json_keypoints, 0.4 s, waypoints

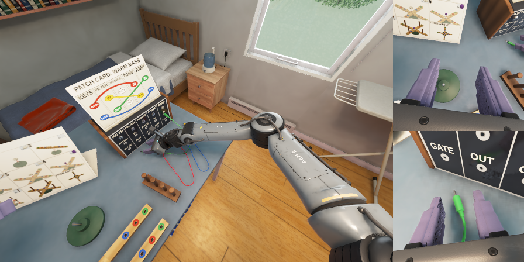R 662 16 49, 47 67 -57, 82 -58 0, 40. L 459 328 355, 64 -8 -77, -12 -99 1, 50. Base. Camera 224 -36 688, 51 -29 -81, -49 -87 0
{"right": {"points": [605.3, -64.6, 117.7, 637.5, 32.9, 48.7, 686.6, -1.8, 48.9]}, "left": {"points": [382.7, 338.0, 447.3, 455.0, 293.6, 355.4, 463.2, 363.2, 355.1]}, "base": [0.0, 0.0, 0.000]}

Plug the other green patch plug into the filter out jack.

{"right": {"points": [621.1, -69.5, 123.7, 639.2, 31.6, 54.8, 692.8, 4.3, 55.0]}, "left": {"points": [382.9, 337.8, 447.5, 455.2, 293.5, 355.6, 463.5, 363.1, 355.2]}}
